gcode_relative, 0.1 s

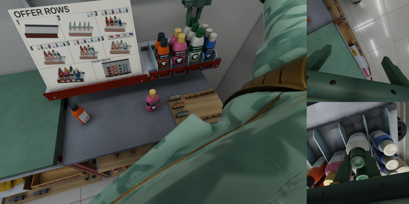R 466 -609 1136, 0 0 -100, -49 -87 0, 29. L 325 379 1350, 1 1 -100, -43 90 0, 110. Base. Head -41 56. Camera 90 -46 1458, 42 -36 -83, -66 -75 0

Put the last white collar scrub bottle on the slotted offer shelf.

T1 G91 G1 X-0.1 Y0.3 Z-0.3 A0.1 B0.1 C0.0 S42.2
